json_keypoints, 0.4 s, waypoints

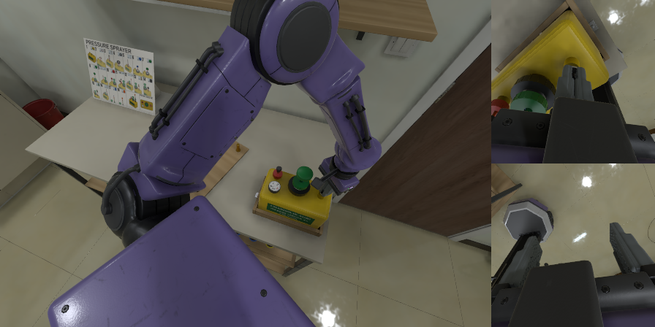R 416 -569 465, 0 0 -100, 0 -100 0, 94. L 470 93 184, 0 0 -100, -36 -93 0, 5. Base. Head 48 56. Camera 98 53 748, 37 42 -83, 74 -67 0
{"right": {"points": [416.1, -568.6, 584.9, 416.1, -511.6, 464.9, 416.2, -625.6, 465.0]}, "left": {"points": [469.4, 92.9, 304.4, 465.3, 81.2, 184.3, 474.3, 104.9, 184.4]}, "base": [0.0, 0.0, 0.000], "head": [0.839, 0.977]}

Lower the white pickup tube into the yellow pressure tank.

{"right": {"points": [416.2, -568.6, 584.9, 416.2, -511.7, 464.8, 416.3, -625.7, 464.9]}, "left": {"points": [470.5, 94.9, 301.3, 467.2, 85.5, 181.3, 474.5, 104.6, 181.3]}}
